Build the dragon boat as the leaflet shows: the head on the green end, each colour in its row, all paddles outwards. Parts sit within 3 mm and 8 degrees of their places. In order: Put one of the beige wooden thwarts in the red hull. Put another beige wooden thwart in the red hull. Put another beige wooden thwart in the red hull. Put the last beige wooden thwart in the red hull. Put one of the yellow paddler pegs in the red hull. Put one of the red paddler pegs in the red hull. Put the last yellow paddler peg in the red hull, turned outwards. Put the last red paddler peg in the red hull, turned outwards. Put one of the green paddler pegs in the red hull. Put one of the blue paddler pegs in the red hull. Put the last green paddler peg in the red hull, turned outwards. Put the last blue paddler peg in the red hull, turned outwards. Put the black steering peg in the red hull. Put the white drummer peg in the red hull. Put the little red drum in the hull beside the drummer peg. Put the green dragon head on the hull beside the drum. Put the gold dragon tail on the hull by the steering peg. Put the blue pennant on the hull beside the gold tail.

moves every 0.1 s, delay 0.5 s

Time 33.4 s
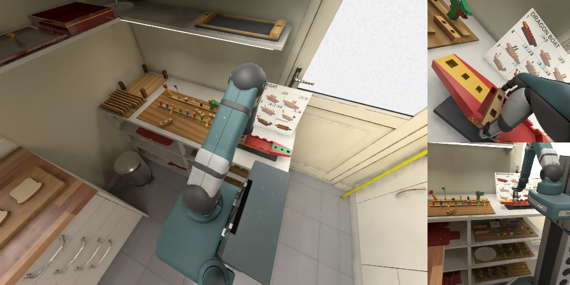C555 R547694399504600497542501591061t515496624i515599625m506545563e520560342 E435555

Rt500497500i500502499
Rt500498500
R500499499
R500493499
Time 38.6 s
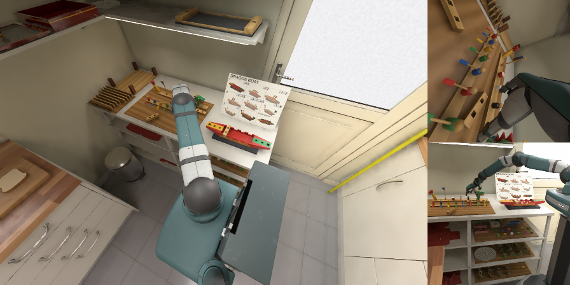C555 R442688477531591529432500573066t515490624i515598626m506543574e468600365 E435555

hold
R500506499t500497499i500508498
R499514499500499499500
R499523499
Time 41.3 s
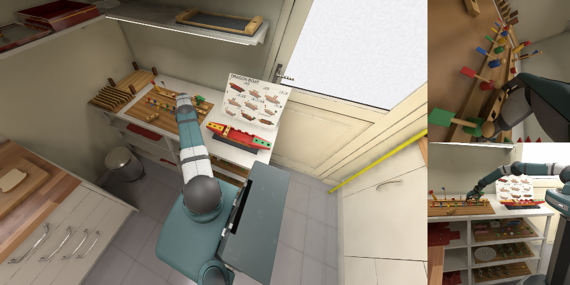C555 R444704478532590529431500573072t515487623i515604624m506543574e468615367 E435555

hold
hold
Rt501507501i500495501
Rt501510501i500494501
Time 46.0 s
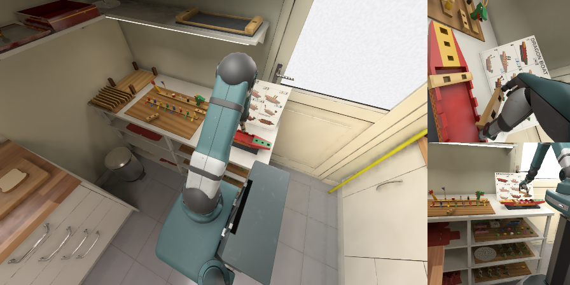C555 R548677407532595499505500600063t515495624i516599626m506545563e514551336 E435555

R529508481500508500500
R520506487500505500500
R513504491500503500500
hold
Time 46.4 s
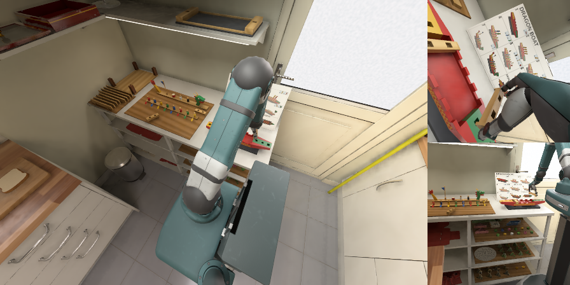C555 R566680394529596493523500597063t515495624i516599626m506545563e523553332 E435555

hold
R501500499t502519502i499482502m500500499
hold
R500500499500500500500
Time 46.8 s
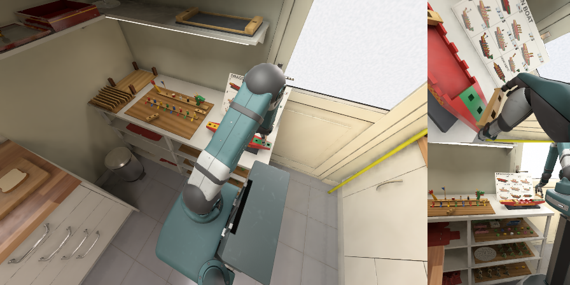C555 R576683387527596490533501594063t515495624i516599626m506545563e528555331 E435555

R500500500
B502500500
B512500500
Rt499520502i501484503 B527500500
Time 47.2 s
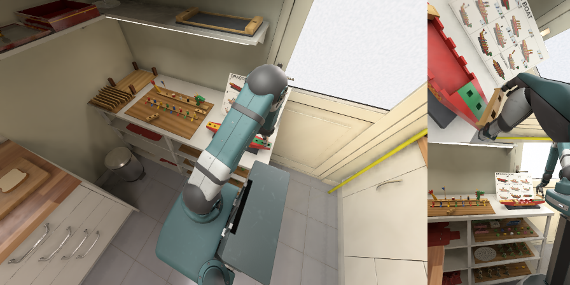C555 R578683387527596490534501594062t516494624i515598626m506545563e529555331 E435555

B541500500
B550500501
B555500501
B555500501
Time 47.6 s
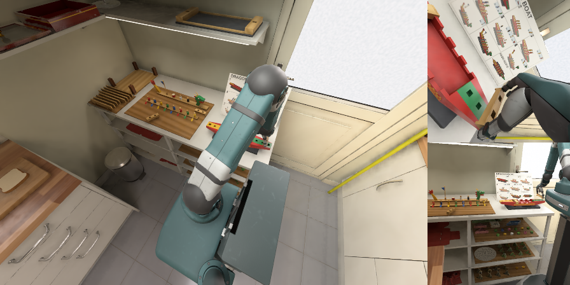C555 R577683387527596490534501594062t516494624i514598626m506545563e527555332 E435555

B549500500
B538500500
B523500500
B509500498
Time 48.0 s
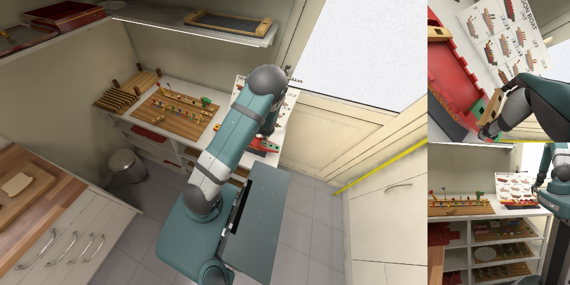C555 R577683387527596490534501594063t515495624i514599626m506545563e526555332 E435555

B501500486
Rt500518502i502482503 B499500468
R500500500 B499500454
B500500449
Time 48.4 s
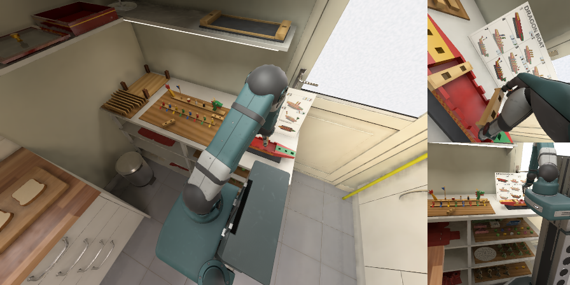C555 R578683386527596490534501594063t515495624i514599626m506545563e529555331 E435555

B500500454
B500500469
hold
R499499500
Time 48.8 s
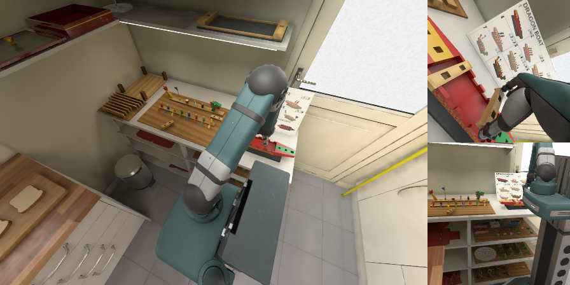C555 R578683387527596490534501594062t515495624i515599626m506545563e530555330 E435555

hold
hold
hold
R496501504500499500500
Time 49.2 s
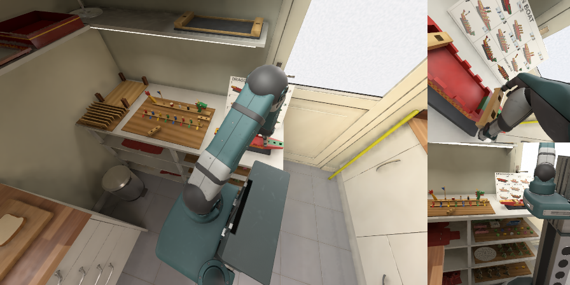C555 R578683387527596490534501594062t515495624i516599626m506545563e528555331 E435555

R491502508500497500500
R487503511500496500500
R484505513500495500500
R487507511
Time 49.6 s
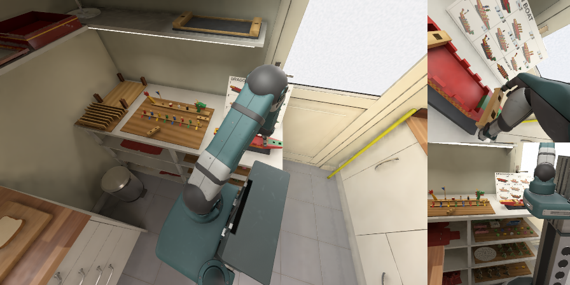C555 R577683387527596490534501594062t515495624i516599626m506545563e528555331 E435555

R491508508501498500500
R496508504
R499507501
Rt501519502i499483502
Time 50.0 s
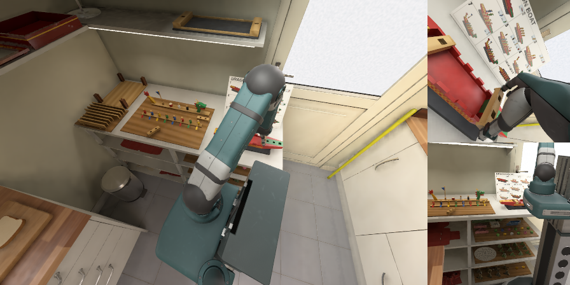C555 R573684390527596491530501595062t515495624i516599626m506545562e527556334 E435555

hold
hold
hold
hold
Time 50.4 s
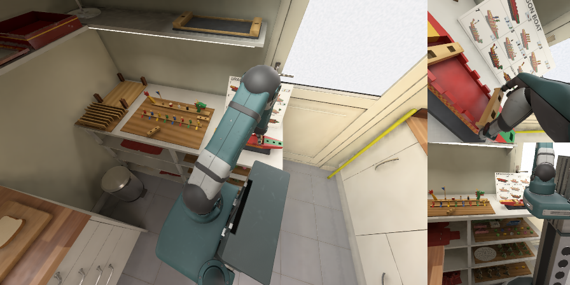C555 R570688393528596492527500596062t515495624i516599626m506545562e527558336 E435555

R500500500
hold
hold
R499500500500499499500
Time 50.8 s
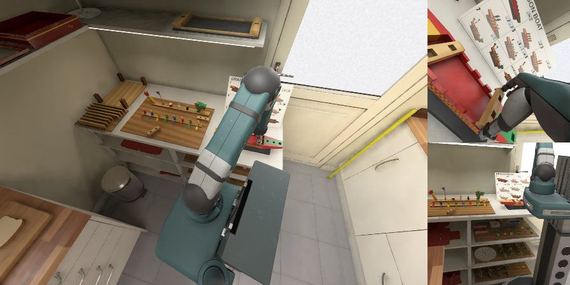C555 R570688393528596492527500596062t515495624i515598626m506545562e527559336 E435555

R498500499502499498500
R498501498503500497500
R498501497503500497500
R499502498502500498500
R500504499501500499500
R500505499
R501503501
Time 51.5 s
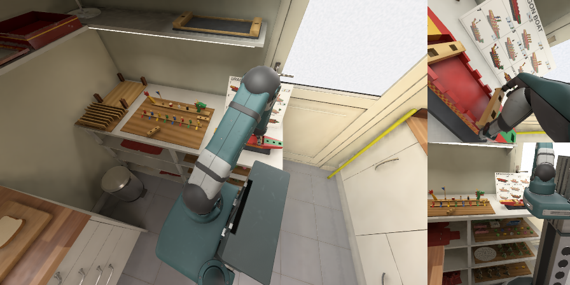C555 R570688393530595494527498596062t515495624i515598626m506545562e527559336 E435555

R501501502
R501500502498500501500
R500500502496500503500
R501500501496500503500
